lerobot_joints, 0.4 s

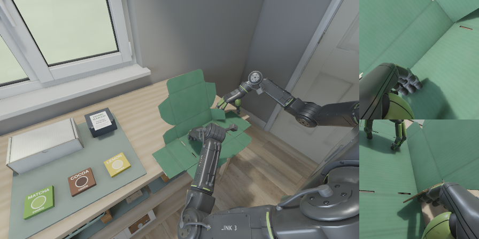R joints 36 27 -18 78 67 -85 -42, 526 -196 827, -11 10 -99, 51 86 4, 96, tips 15 -13 123, 21 97 127, 4 106 125, -13 107 122, -28 104 103. L joints 29 24 -48 108 17 -76 38, 473 59 797, 2 -4 -100, -96 27 -3, 57, tips 14 -10 124, 21 -82 125, 4 -83 124, -12 -86 122, -27 -88 109. Torso joints 405. Base. Camera 133 454 1425, 58 -45 -68, -60 -80 2
{"right_j1.pos": 36.3, "right_j2.pos": 26.9, "right_j3.pos": -18.4, "right_j4.pos": 78.5, "right_j5.pos": 67.0, "right_j6.pos": -84.6, "right_j7.pos": -41.8, "right_grip.pos": 100, "right_thumb_x.pos": 14.8, "right_thumb_y.pos": -12.6, "right_thumb_z.pos": 122.9, "right_index_x.pos": 21.3, "right_index_y.pos": 96.8, "right_index_z.pos": 126.6, "right_middle_x.pos": 4.1, "right_middle_y.pos": 106.5, "right_middle_z.pos": 125.5, "right_ring_x.pos": -12.6, "right_ring_y.pos": 107.2, "right_ring_z.pos": 121.7, "right_little_x.pos": -27.6, "right_little_y.pos": 103.7, "right_little_z.pos": 102.6, "left_j1.pos": 29.4, "left_j2.pos": 23.7, "left_j3.pos": -47.9, "left_j4.pos": 108.0, "left_j5.pos": 16.8, "left_j6.pos": -76.2, "left_j7.pos": 38.3, "left_grip.pos": 60, "left_thumb_x.pos": 14.5, "left_thumb_y.pos": -10.4, "left_thumb_z.pos": 124.4, "left_index_x.pos": 20.6, "left_index_y.pos": -82.5, "left_index_z.pos": 125.4, "left_middle_x.pos": 3.9, "left_middle_y.pos": -83.0, "left_middle_z.pos": 124.2, "left_ring_x.pos": -12.4, "left_ring_y.pos": -86.4, "left_ring_z.pos": 121.6, "left_little_x.pos": -27.5, "left_little_y.pos": -88.0, "left_little_z.pos": 109.4, "t1.pos": 404.8, "forward.pos": 0.0, "left.pos": 0.0, "turn_left.pos": 0.0}

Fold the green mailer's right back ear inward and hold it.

{"right_j1.pos": 36.2, "right_j2.pos": 26.7, "right_j3.pos": -23.5, "right_j4.pos": 87.6, "right_j5.pos": 61.0, "right_j6.pos": -82.1, "right_j7.pos": -46.8, "right_grip.pos": 100, "right_thumb_x.pos": 14.8, "right_thumb_y.pos": -12.7, "right_thumb_z.pos": 123.5, "right_index_x.pos": 21.5, "right_index_y.pos": 103.6, "right_index_z.pos": 124.5, "right_middle_x.pos": 4.0, "right_middle_y.pos": 106.3, "right_middle_z.pos": 125.5, "right_ring_x.pos": -12.5, "right_ring_y.pos": 107.4, "right_ring_z.pos": 121.7, "right_little_x.pos": -27.7, "right_little_y.pos": 104.6, "right_little_z.pos": 102.4, "left_j1.pos": 28.3, "left_j2.pos": 23.8, "left_j3.pos": -48.5, "left_j4.pos": 106.7, "left_j5.pos": 16.2, "left_j6.pos": -74.8, "left_j7.pos": 38.3, "left_grip.pos": 63, "left_thumb_x.pos": 14.7, "left_thumb_y.pos": -10.2, "left_thumb_z.pos": 125.0, "left_index_x.pos": 20.7, "left_index_y.pos": -84.8, "left_index_z.pos": 125.5, "left_middle_x.pos": 4.3, "left_middle_y.pos": -85.0, "left_middle_z.pos": 125.3, "left_ring_x.pos": -12.4, "left_ring_y.pos": -86.2, "left_ring_z.pos": 121.6, "left_little_x.pos": -27.1, "left_little_y.pos": -88.2, "left_little_z.pos": 109.5, "t1.pos": 404.4, "forward.pos": 0.0, "left.pos": 0.0, "turn_left.pos": 0.0}
